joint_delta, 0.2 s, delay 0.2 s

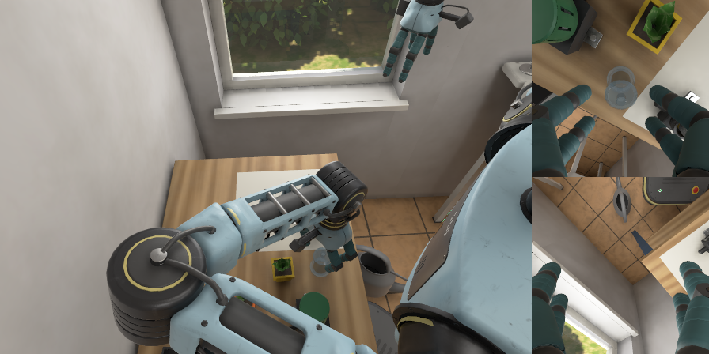R joints 21 107 -1 116 -66 101 115, 349 -398 1115, 0 0 -100, 0 100 0, 112, tips 19 -66 131, 19 66 131, -19 66 131, -19 -66 131. L joints 101 20 -109 128 -92 72 91, 280 20 908, 0 0 -100, 96 -28 0, 55, tips 19 36 131, 19 -36 131, -19 -35 131, -19 35 131. Torso joints 695. Base. Camera 164 316 1555, 41 -45 -79, -78 -63 -4

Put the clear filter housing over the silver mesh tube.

R501500500500500500500500 L457480452476434470512501t500500500i500500499m500500500r500500500 B500500500
